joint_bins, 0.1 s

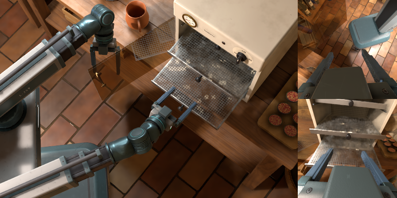R joints -18 38 53 49 -35 -54, 674 137 162, 65 66 -37, 71 -71 -1, 80. L joints 36 34 34 22 -112 -133, 406 325 47, -10 -50 -86, -98 20 0, 80. Torso joints 612. Camera 586 -371 1606, -2 34 -94, 99 -10 -6

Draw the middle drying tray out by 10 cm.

128 128 128 128 128 128 255 128 128 128 128 128 128 254 128
